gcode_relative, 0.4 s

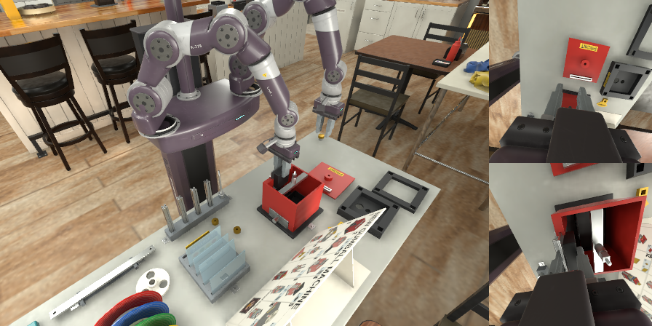R 348 87 171, -1 0 -100, 100 -1 -1, 26. L 354 313 234, 0 0 -100, 100 5 0, 30. Base. Camera 764 -455 772, -57 51 -64, 68 73 -2

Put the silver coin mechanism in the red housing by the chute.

T1 G91 G1 X-0.2 Y0.0 Z-28.1 A0.0 B0.0 C0.0 S0.0
